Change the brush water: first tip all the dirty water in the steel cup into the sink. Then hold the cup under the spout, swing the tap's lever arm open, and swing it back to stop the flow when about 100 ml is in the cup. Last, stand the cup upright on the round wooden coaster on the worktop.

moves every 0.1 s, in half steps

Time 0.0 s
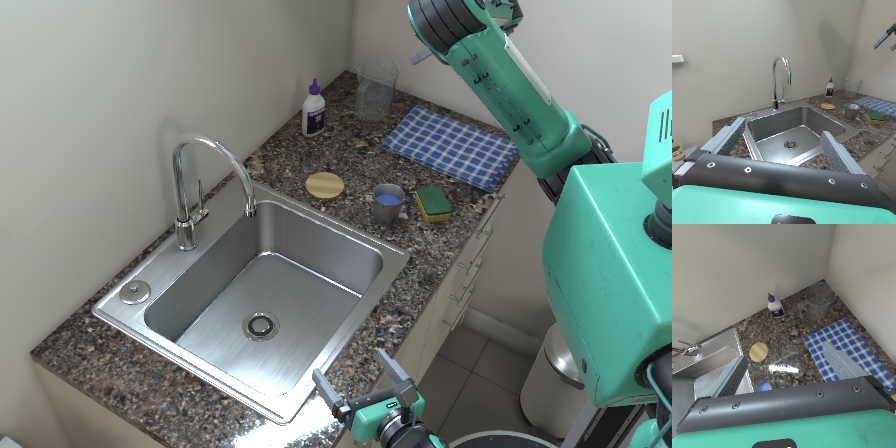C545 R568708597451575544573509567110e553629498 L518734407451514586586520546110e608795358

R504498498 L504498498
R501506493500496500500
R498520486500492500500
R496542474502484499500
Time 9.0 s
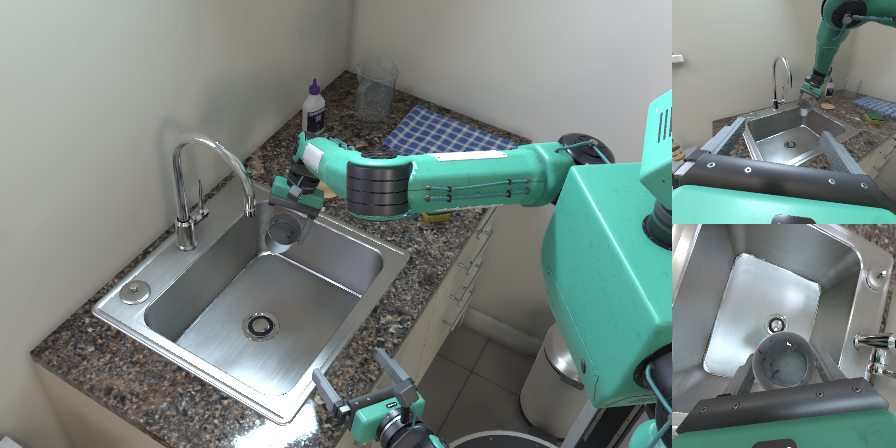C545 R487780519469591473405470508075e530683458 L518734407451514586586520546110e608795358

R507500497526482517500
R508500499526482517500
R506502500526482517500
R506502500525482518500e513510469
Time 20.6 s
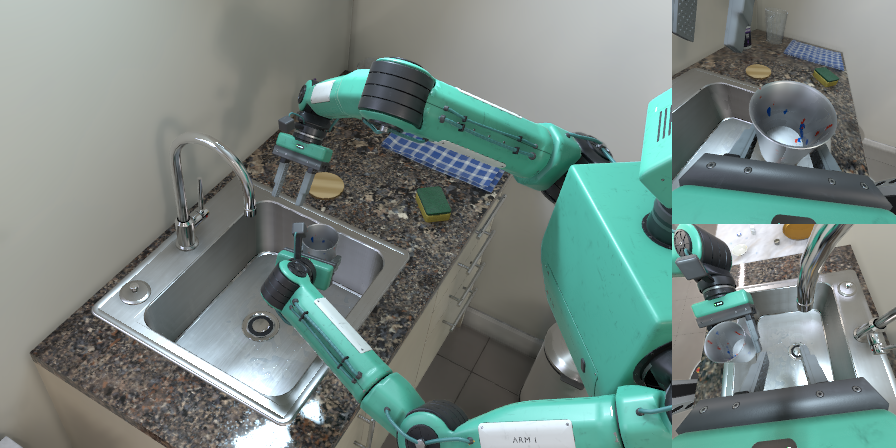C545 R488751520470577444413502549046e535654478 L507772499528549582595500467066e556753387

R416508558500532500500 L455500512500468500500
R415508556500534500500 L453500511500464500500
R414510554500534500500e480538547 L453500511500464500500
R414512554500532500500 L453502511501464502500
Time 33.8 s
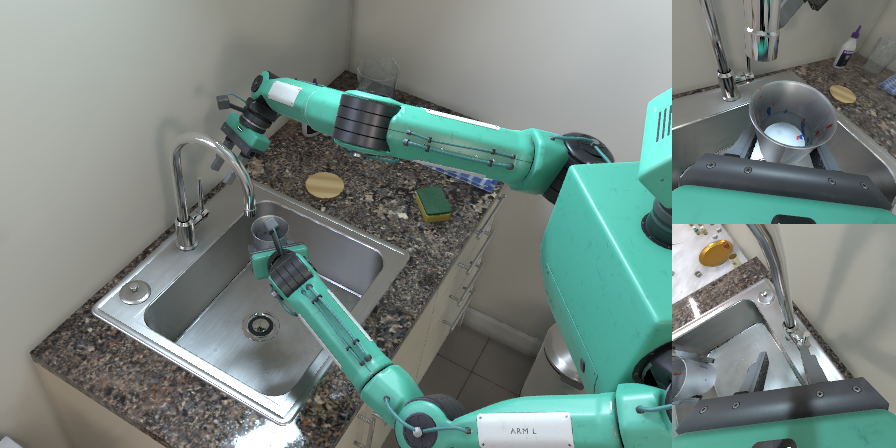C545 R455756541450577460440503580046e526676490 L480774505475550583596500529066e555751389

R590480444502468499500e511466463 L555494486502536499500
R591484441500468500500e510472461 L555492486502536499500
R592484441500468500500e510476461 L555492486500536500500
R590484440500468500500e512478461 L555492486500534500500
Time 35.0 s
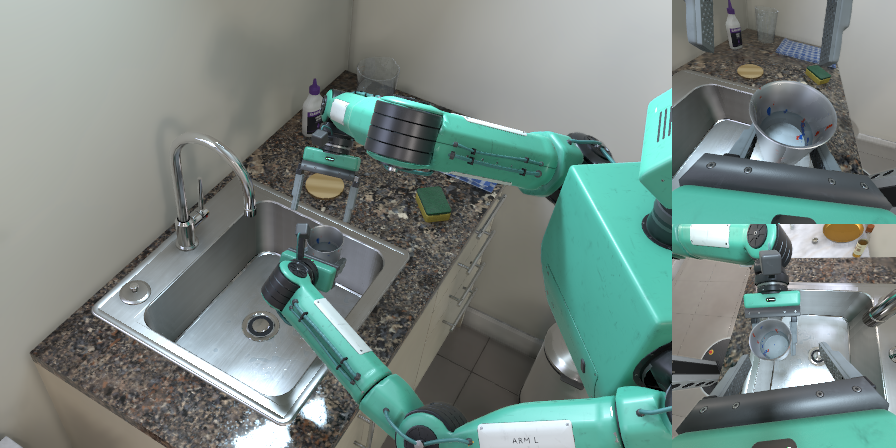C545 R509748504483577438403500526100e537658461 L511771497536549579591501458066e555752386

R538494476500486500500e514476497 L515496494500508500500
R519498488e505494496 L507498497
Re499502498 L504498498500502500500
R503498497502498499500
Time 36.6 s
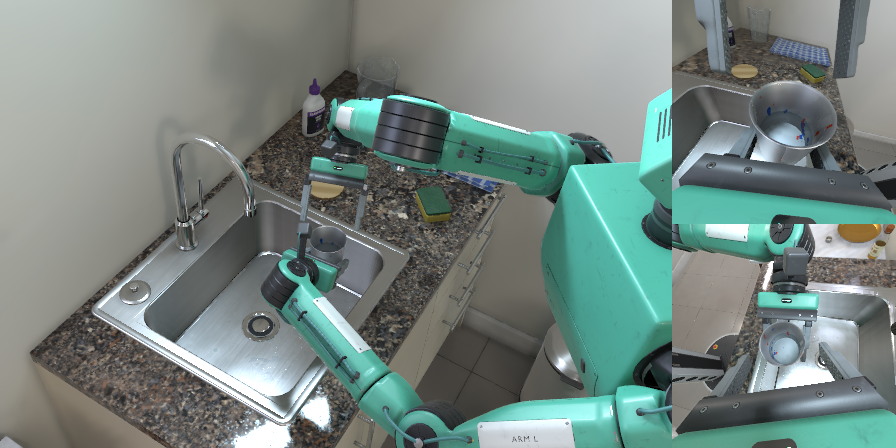C545 R512751499486577438402500521100e540656458 L512771497539549578590500455066e555752386

R500534463
R497536467
R497532471
R500524478
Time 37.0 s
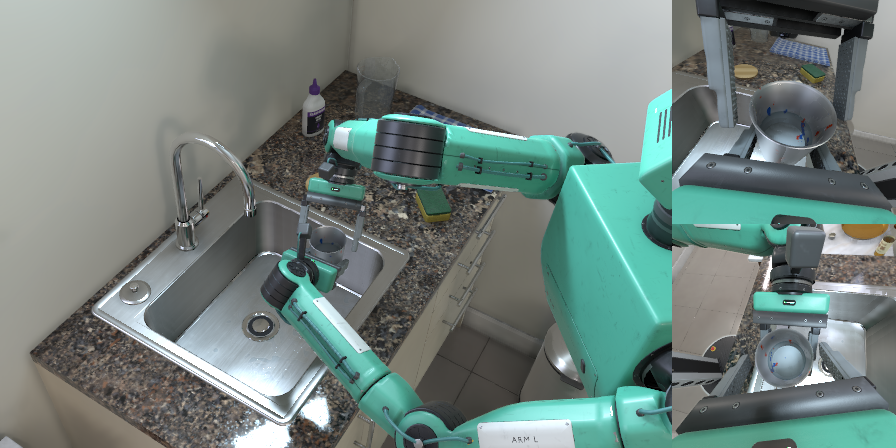C545 R511759493487577438402500521100e539661454 L512771497539549578590500455066e555752387

R500514485
hold
hold
R504498498500500500460
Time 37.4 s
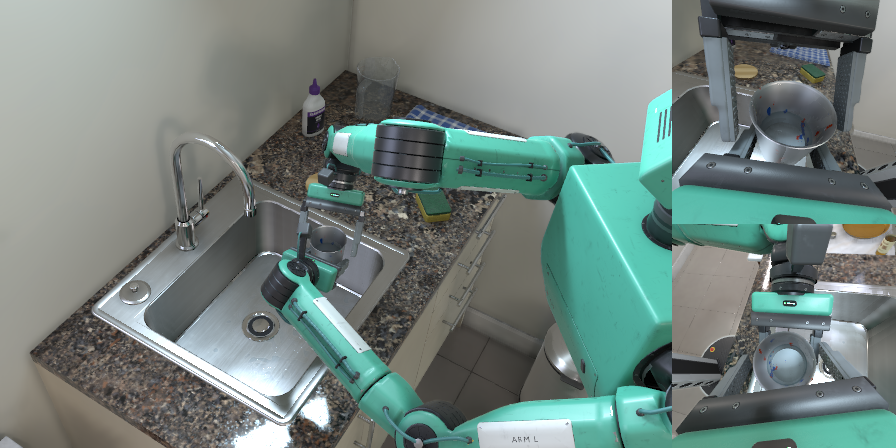C545 R511760492487577438402500521098e539662452 L512771497539549578590500455066e555752387

R504498498500500500460
R501498497500500500460
R503498497500500500490
R504498498500500500490
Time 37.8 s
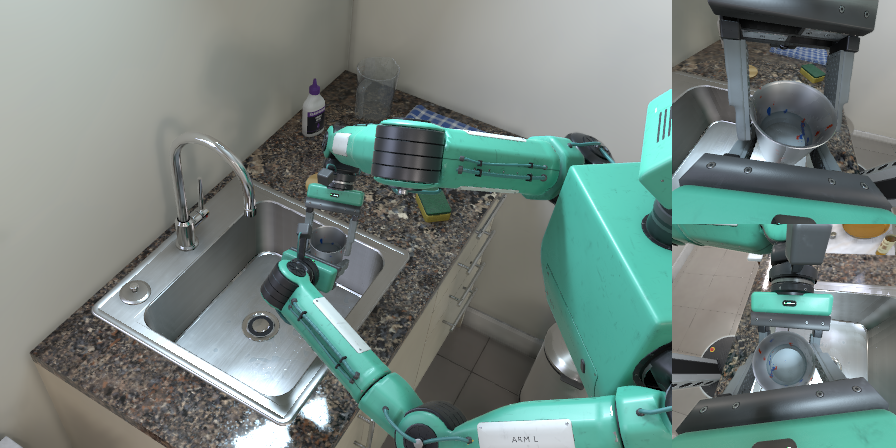C545 R511760492487577438402500521075e539662452 L512771497539549578589500455066e555752386

R504498498500500500490
hold
hold
hold
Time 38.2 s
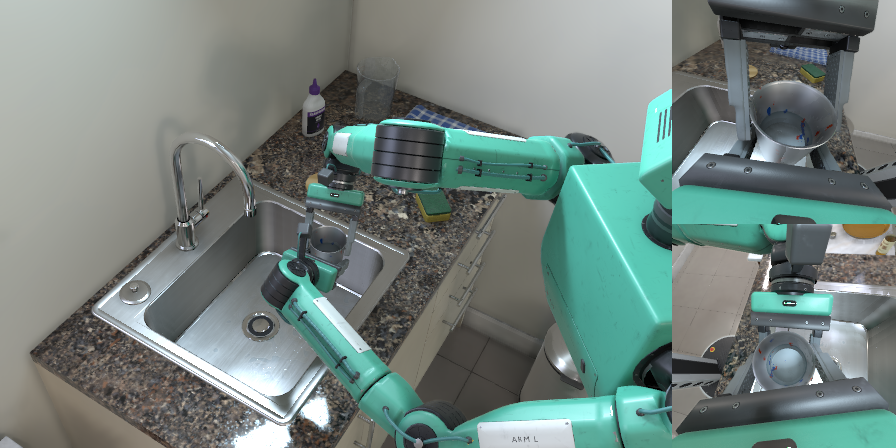C545 R511760492487577438402500521075e539662453 L512771497539549578589500455066e555752387

hold
L501496497500500500530
hold
hold
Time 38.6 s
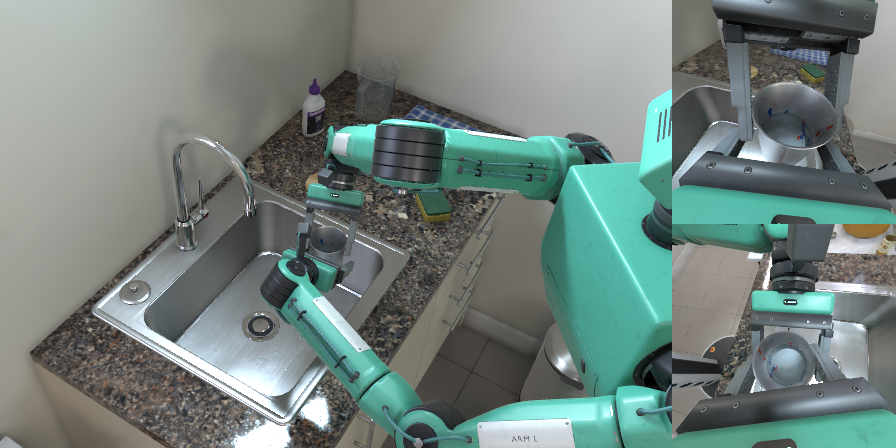C545 R511760492487577438402500521075e539662453 L512771497539549578589500455096e554752387

hold
L501494491
L497488482
R502496504500502500500 L487476462
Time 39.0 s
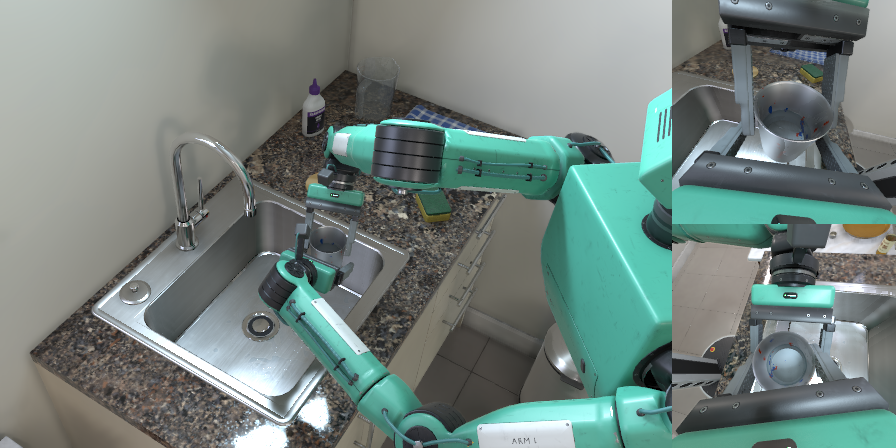C545 R511760492487577438402500521075e539662453 L511770495539549578590500455096e554751385

R501498513500506500500 L477464443e482482462
R501500530500510500500 L468456431
R502502547500516500500e482500546 L466454427
R500504569498524501500 L472458438
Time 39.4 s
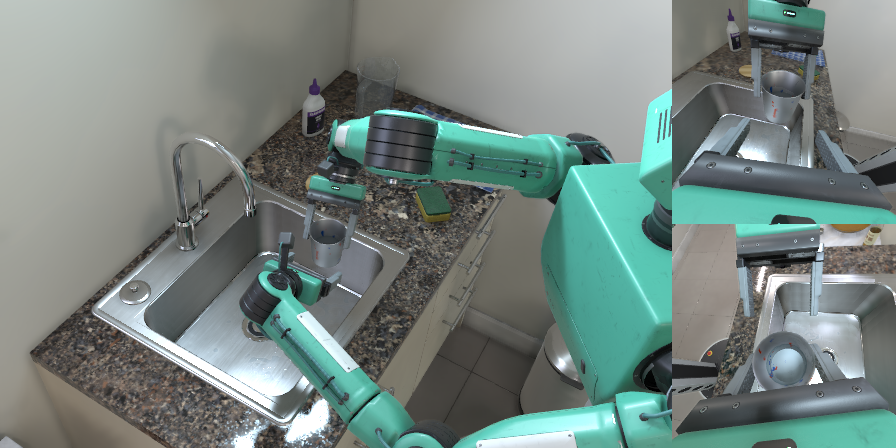C545 R511761500481577439405501531075e536662458 L504761480539549578590500456096e551748376

R498506585499530503500 L483470457
R500508595500532500500 L492482475
R500508600502534499500
R500508600502534499500
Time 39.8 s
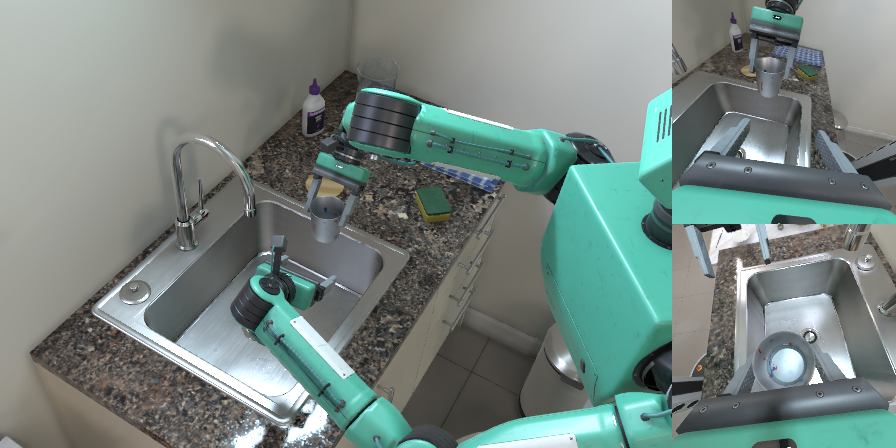C545 R510764521467577446415501553075e531664474 L502758476539549578590500455096e549746372

R500508600501536502500e486514581
R500508600501536502500e490512582
R500508600500534500500e492514575
R500508600500534500500e495518571
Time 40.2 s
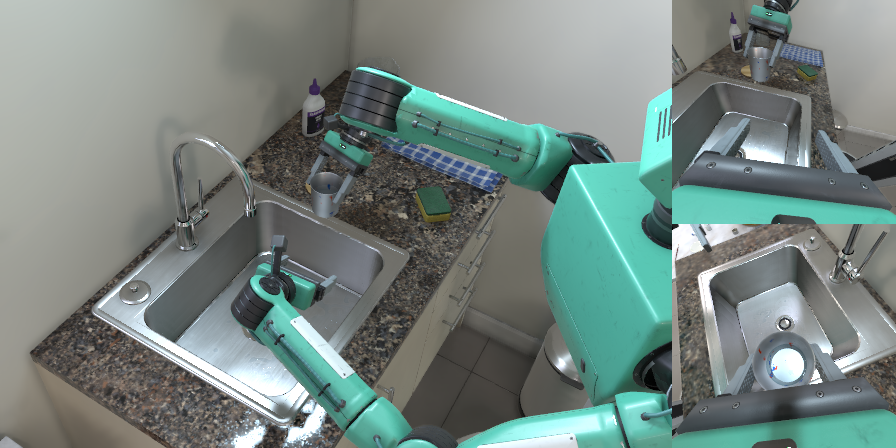C545 R510766544454577456432501573075e529666491 L502757476539549578589500455096e549746372

R501508597500534500500e497518566
R501508597502534499500e500518565
R500506601503534501500
R500510601501534502500 L503498497
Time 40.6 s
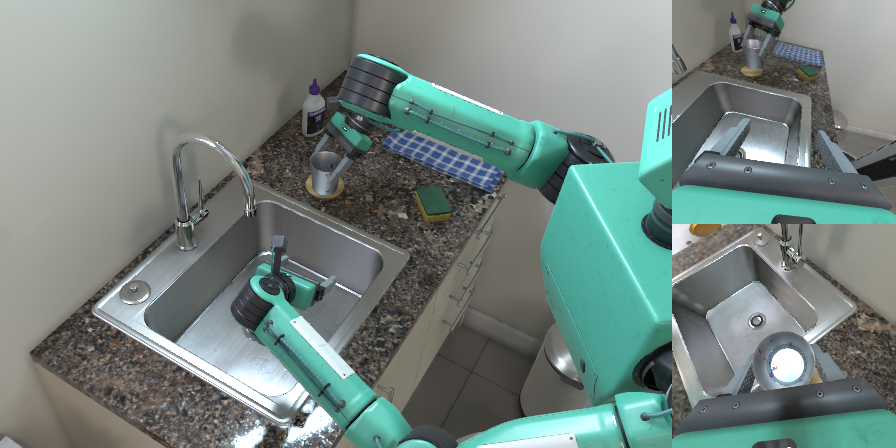C545 R509769566444577470453500588075e529670506 L502758476539549578589500455096e549746372

R502514601500534500500
R502524585500530500500
R502536562503522501500
R501548534503514501500
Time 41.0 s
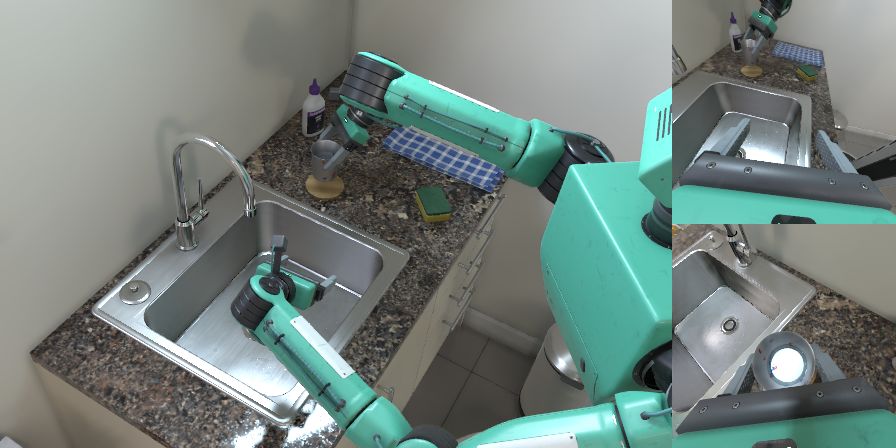C545 R509776583439577481471500596075e530676518 L502758476539549578589500455096e549746372

R500554511500506500500
R502546499
R503526497e500518511
R503512497
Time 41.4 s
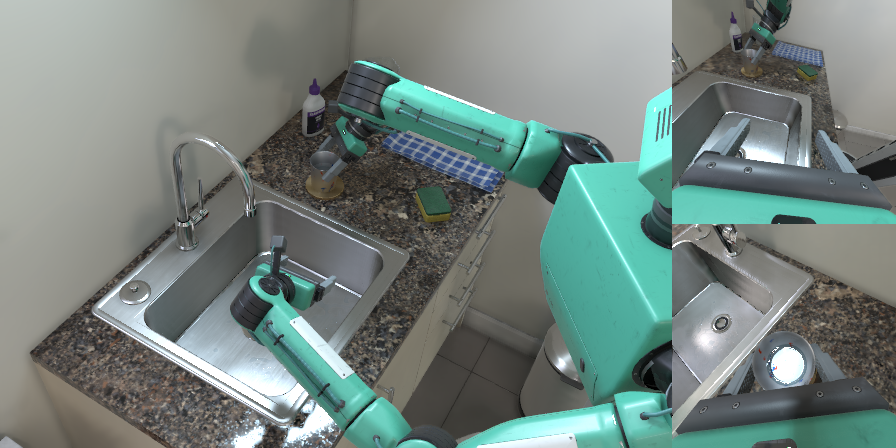C545 R509785584439577482472500596075e530683522 L501758476539549578589500455096e549746372

R504504498
hold
hold
R503500497
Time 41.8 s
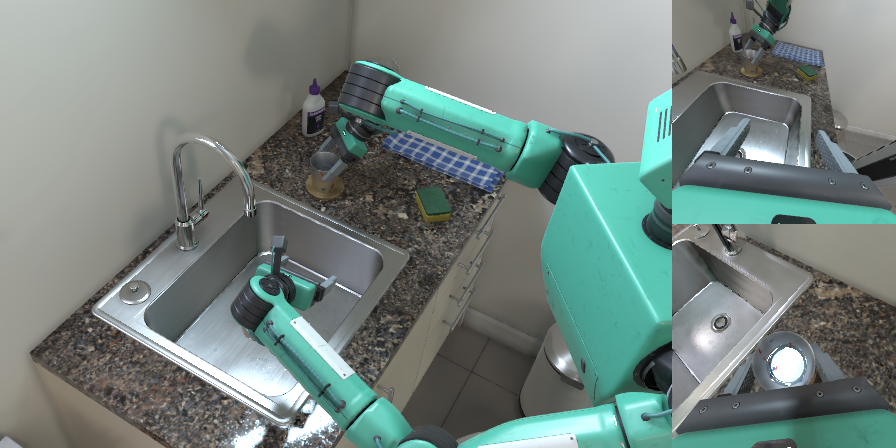C545 R509785584439577482472500596075e530683522 L502758475539549578589500455096e549746372

hold
hold
hold
hold
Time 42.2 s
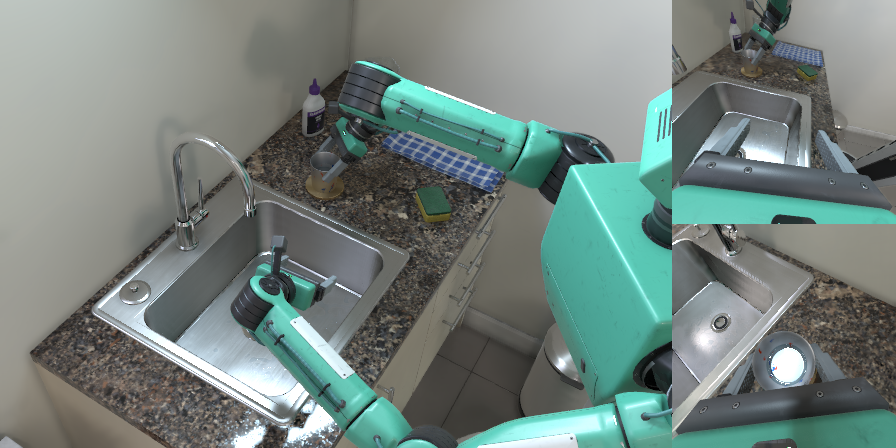C545 R509785584439577482472500596075e530683522 L502758475539549578589500455096e549746372

L502498499
hold
hold
hold
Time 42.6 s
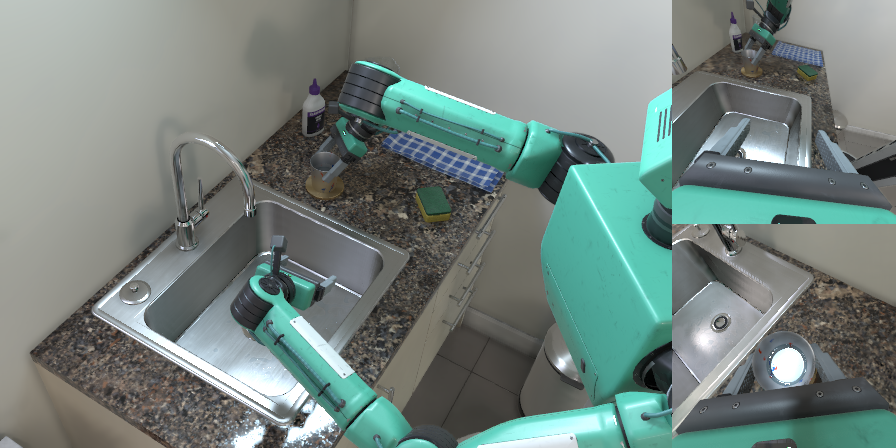C545 R509785584439577482472500596075e530683522 L502758476539549578589500455096e549746372

R503500497500500500533
hold
hold
hold
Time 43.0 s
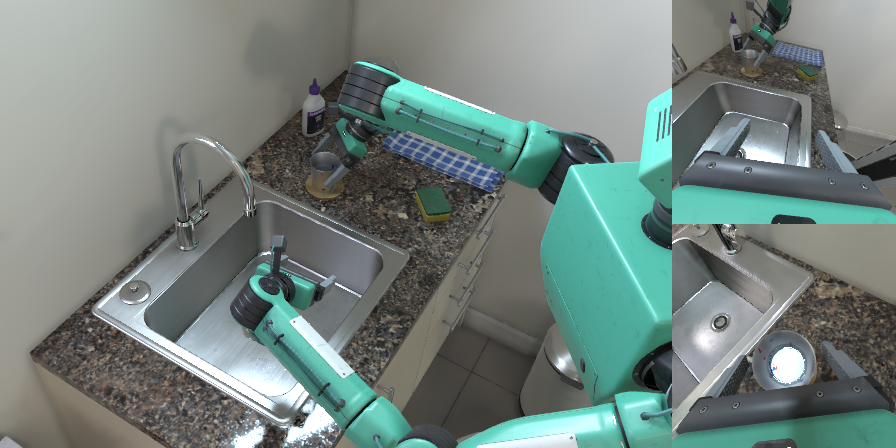C545 R509786584439577482472500596108e530684522 L501758476539549578589500455096e549746372

hold
hold
R506490500
R514480503
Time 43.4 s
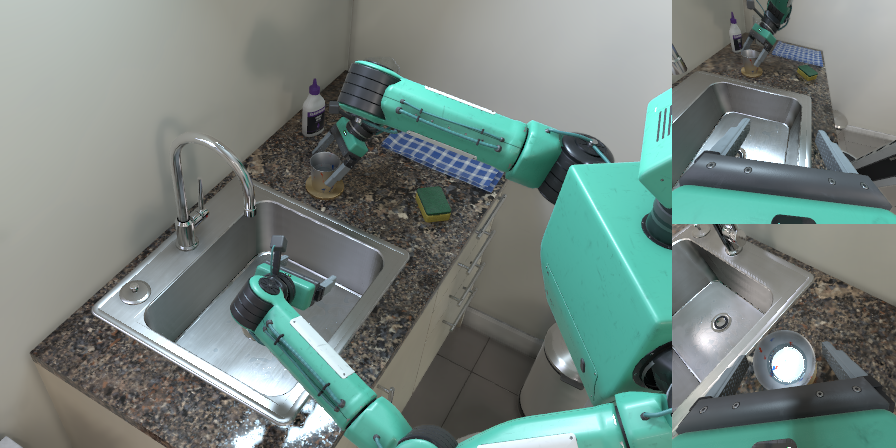C545 R510785584439577482472500596108e530683522 L501758476539549578589500455096e549746372

R526462507
R543440510 L504498498
R552428511
R553426513
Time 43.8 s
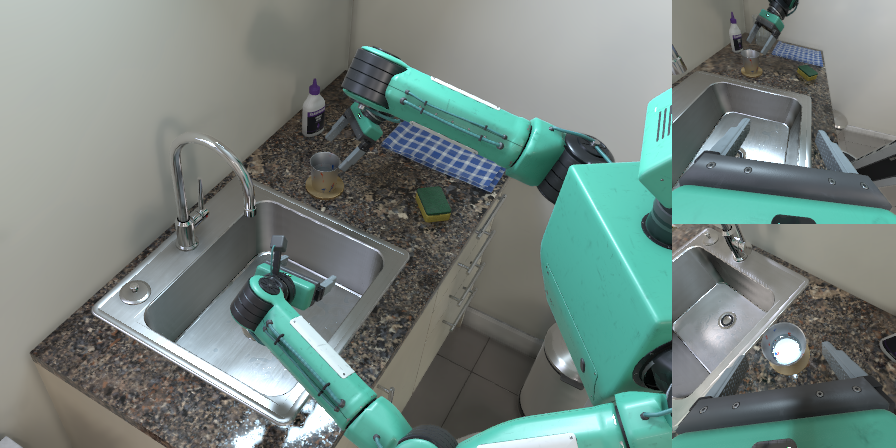C545 R519772587439577483472500596108e531676523 L502758476539549578589500455096e549746372

R543436510
R531454507
R519474503
R509488501
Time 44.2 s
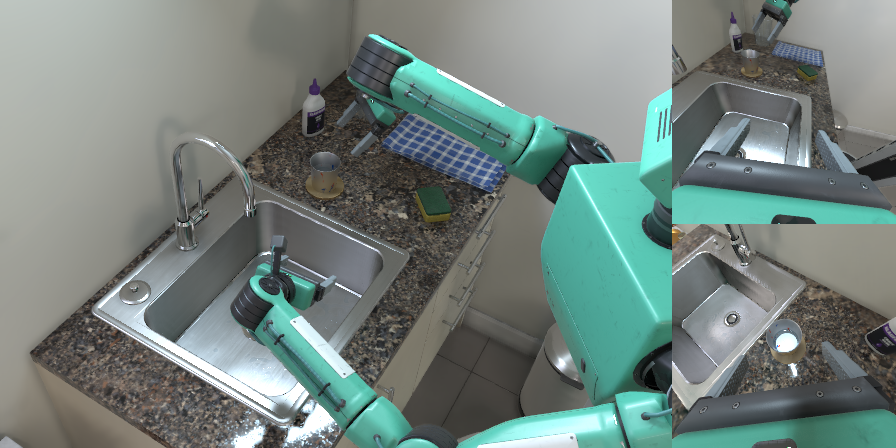C545 R524764588439577482472500596108e533671523 L502758476539549578589500455096e549746372

hold
hold
hold
hold
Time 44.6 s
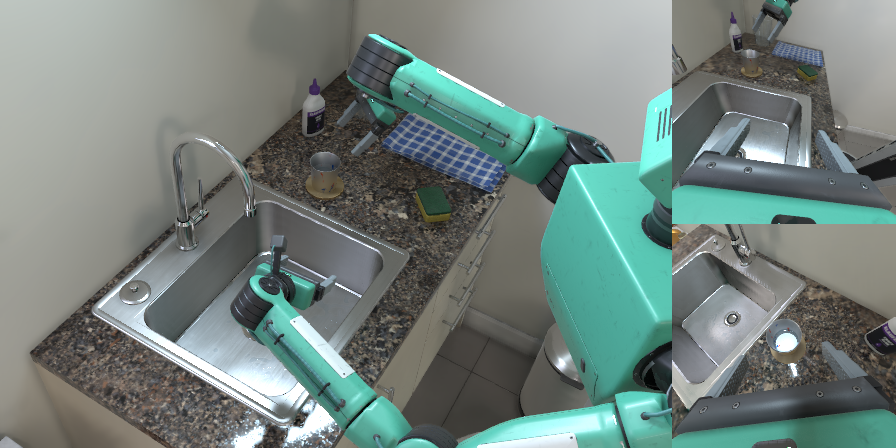C545 R524764588439577482472500596108e533670523 L502758476539549578589500455096e549746372

hold
hold
hold
hold
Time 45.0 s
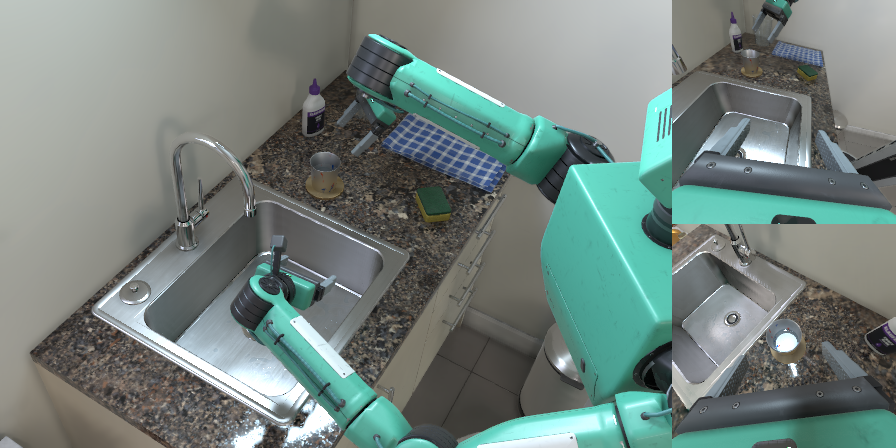C545 R524764588439577482472500596108e533670523 L502758476539549578589500455096e549746372

hold
hold
hold
hold
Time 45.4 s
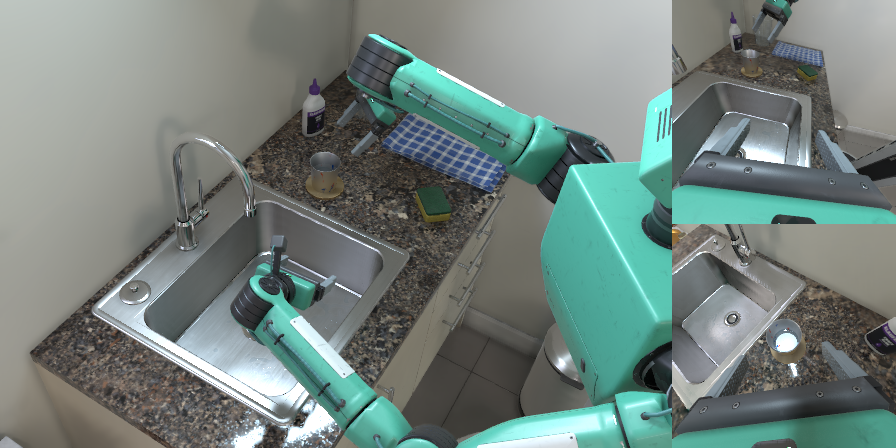C545 R524764588439577482472500596108e533670523 L502758476539549578589500455096e549746372

hold
hold
hold
hold
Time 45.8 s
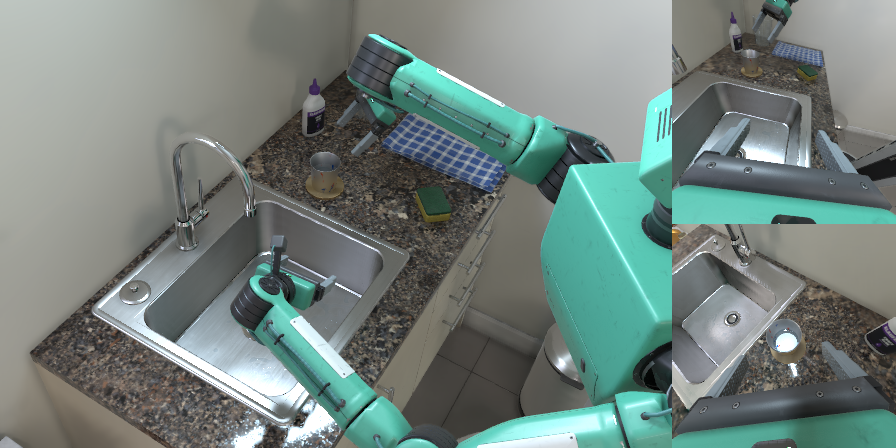C545 R524764588439577482472500596108e533670523 L502758476539549578589500455096e549746372

done
